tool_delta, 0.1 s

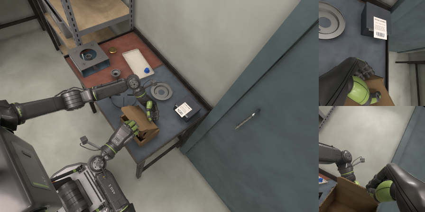R -30 779 333, 40 60 70, 47 -78 41, 0, tips 15 42 124, 21 50 126, 4 50 125, -13 51 122, -28 49 109. L 82 887 414, 23 41 -88, -55 -69 -47, 44, tips 15 -17 124, 21 -76 126, 4 -76 125, -12 -77 122, -27 -80 109. Base. Camera 997, 11 87 48, 99 -13 0

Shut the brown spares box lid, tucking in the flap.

R496473513487493498500t501508497i499494498m500498499r500498499l500500500 L499500502502500503499t500500500i500500500m500501500r500501500l499501500 B500500500
